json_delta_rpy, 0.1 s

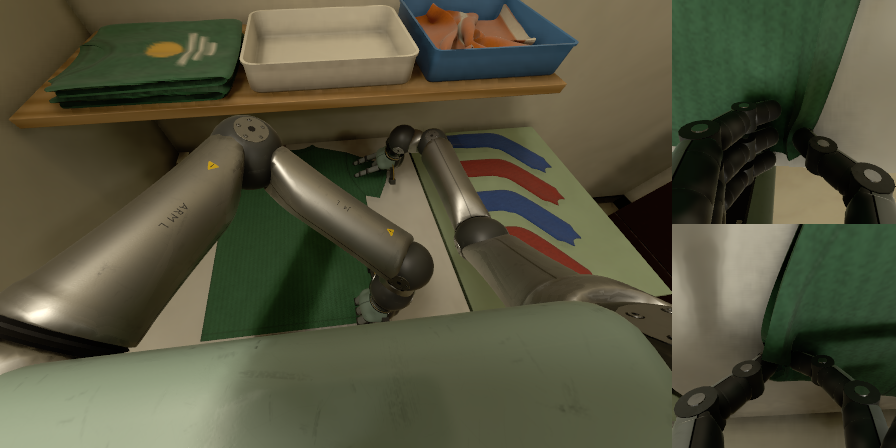R 732 -252 768, 42 0 -91, 0 100 0, 7, tips 0 -14 144, 23 103 129, 0 11 147, -23 103 129. L 228 -119 769, 1 1 -100, 0 -100 -1, 10, tips 0 16 145, 23 -11 147, 0 -12 147, -23 -13 146. Base. Head -6 59. Camera 121 -9 1413, 51 -6 -86, -11 -99 0

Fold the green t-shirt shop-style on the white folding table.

{"right": {"position": {"x": 0.1, "y": 0.9, "z": 0.0}, "grip": 0.00, "thumb": {"thumb_x": 0.0, "thumb_y": 1.1, "thumb_z": -0.1}, "middle": {"middle_x": 0.0, "middle_y": -1.2, "middle_z": 0.0}}, "left": {"position": {"x": 0.0, "y": 0.8, "z": 0.1}, "grip": 0.01, "thumb": {"thumb_x": 0.0, "thumb_y": -1.9, "thumb_z": -0.1}, "index": {"index_x": 0.0, "index_y": 2.0, "index_z": -0.2}, "middle": {"middle_x": 0.0, "middle_y": 2.0, "middle_z": -0.2}, "ring": {"ring_x": 0.0, "ring_y": 1.4, "ring_z": 0.2}}}
